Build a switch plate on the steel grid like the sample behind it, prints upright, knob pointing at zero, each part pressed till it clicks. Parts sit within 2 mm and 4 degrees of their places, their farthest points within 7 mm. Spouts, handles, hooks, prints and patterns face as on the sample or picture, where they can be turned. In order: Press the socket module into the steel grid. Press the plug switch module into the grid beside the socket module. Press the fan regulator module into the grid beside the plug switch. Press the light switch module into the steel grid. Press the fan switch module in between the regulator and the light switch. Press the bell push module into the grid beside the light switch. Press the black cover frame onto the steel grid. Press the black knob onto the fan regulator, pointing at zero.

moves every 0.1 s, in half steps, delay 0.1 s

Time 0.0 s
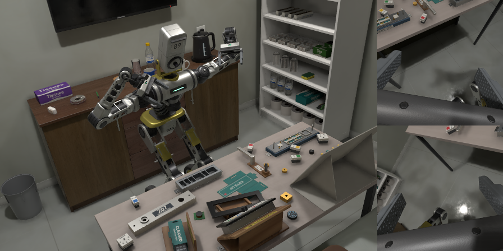C532 R453698644578562499473533409110e365720641 L543694721492561421402511518110e557713813

hold
B503500499
B511500495
B522500491
B534500486
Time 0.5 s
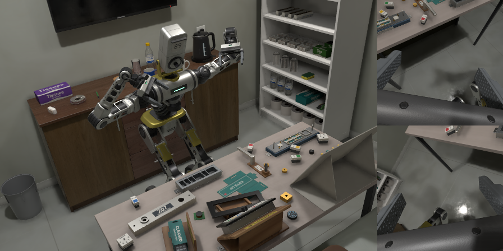C532 R455697639578562498472533410110e366720638 L546694715491561421403511520110e561713808

B544499482
B553499478
B559499475
B564498473
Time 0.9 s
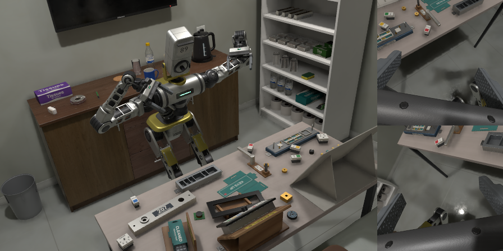C532 R461697623578562493466533412110e372720626 L556694693486561422404511526110e577713784

L500500498 B567498473
B568498472
R500500500 B566498472
B563498473
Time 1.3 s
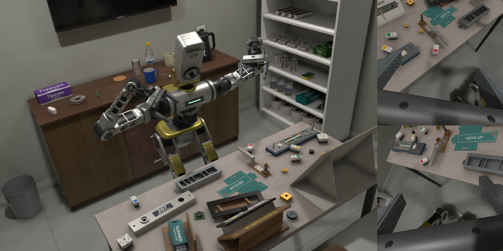C532 R467698596577562486458533415110e379720609 L569694656479561423407511535110e596712749

B558499476
B552499479
B543499482
B534500486
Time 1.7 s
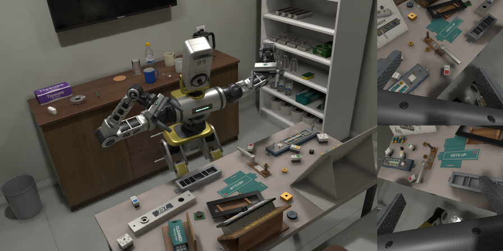C532 R471698579576562482454533418110e384720596 L575694634474561425409511540110e609712721

L499500504 B523500490
B512500495
hold
hold
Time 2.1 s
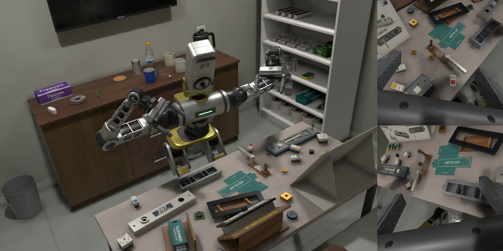C532 R471698573576562481452533419110e385720592 L577694626473561425410511541110e613713712

hold
hold
R498502498500502500484 L504502501500500500484
R492506487500506502500 L518514501502498500500
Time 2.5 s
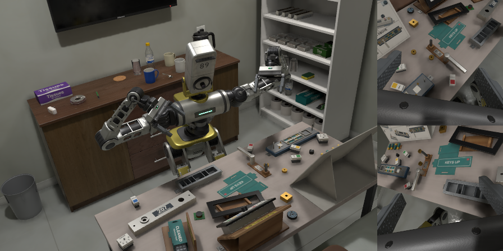C532 R471698574576562480452533419094e385720592 L577694627473561425410511541094e613714712

R484512471499514504483 L536528499504496501485
R476520456499524504500e495500507 L561544497506492499500e534592406
R469524447497532506484e482502528 L579556497510488499484e520598418
R466526442497534506500 L587566501512484500500e502584460
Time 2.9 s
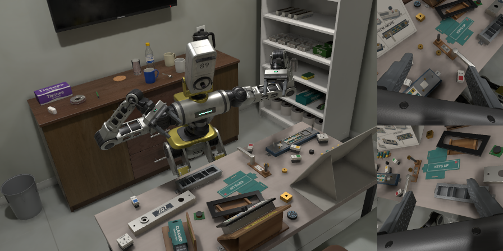C532 R465702564568565466436530429061e382720596 L591704627478564427407509536063e619731696

R464524442497534508500 L589566501512484500500e491562493
R464526440499536508500 L589566501512486500500e485548518
R466526442499536508500 L589566501512486500500e483536532
R466526442499536508500 L589566501512486498500e484524538
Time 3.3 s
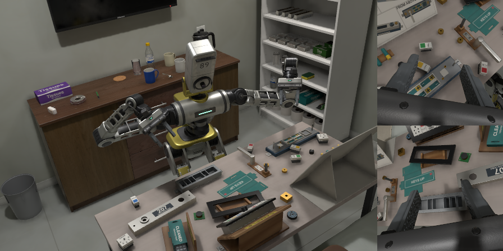C532 R459707553555567451420526445061e380720599 L608716627484569430404506528063e617743697

R466528442501536508500 L591564499512486498500e486516538
R466526442501536506500 L591564499510486499500e488512529
R466526442501534506500 L589564501510486501500e490504525
R464526442501534508500 L587564501510486501500e493502519
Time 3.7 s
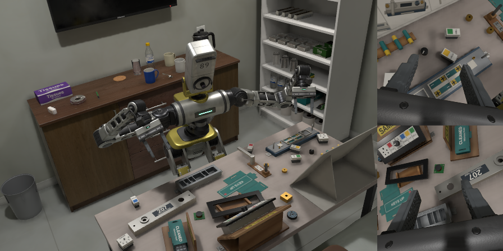C532 R451713539535570438407521471061e381721597 L629732627491575435402503518063e614746704

R464526442503536508500 L587564501512484500500
R466526442503536507500 L583568500512486500500
R466526442503534507500 L577572499510486501500
R466526442503534507500 L559574499508488501500
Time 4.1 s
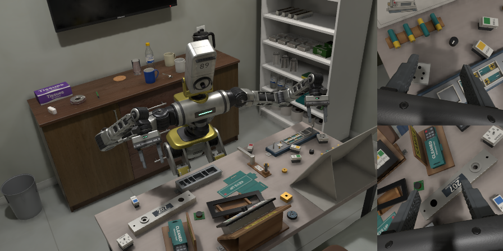C532 R444718528517573434402517493061e385723592 L644745627495580440400501509063e613746705

R466526444503534507500 L540572500508490501500
R471524451503526505500 L520556501
R476518460501516504500 L506538501502496500500
R485510478 L500518500
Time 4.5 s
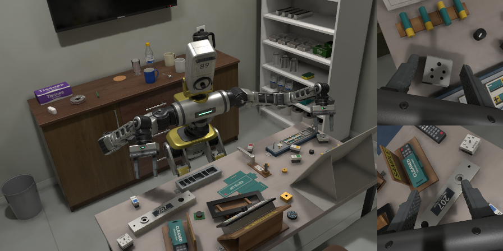C532 R438723517502575434402513512061e389724587 L650757627498582443400500504063e612750706

L500506498
hold
hold
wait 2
L498512502
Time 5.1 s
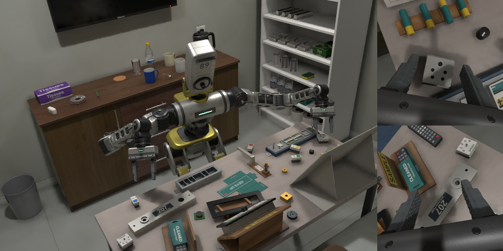C532 R437723516501575434402513513061e389724587 L650758627498582443400500504063e612750706

L495526503
L498530502
L500522500
L500512500
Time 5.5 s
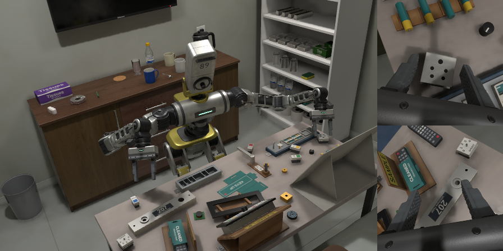C532 R437723517501575434402513513061e389724587 L649763627498582443400500504063e610754706

hold
hold
L500500500500500500460
L500500500500500500460
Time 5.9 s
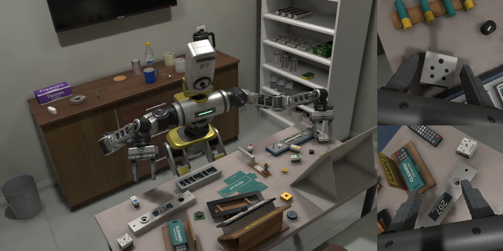C532 R437723517501575434402513513061e389724587 L649763627498582443400500504046e610754706

L500500500500500500460
L500500500500500500490
L500500500500500500490
L500500500500500500490
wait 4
Le497510493
Le495526479
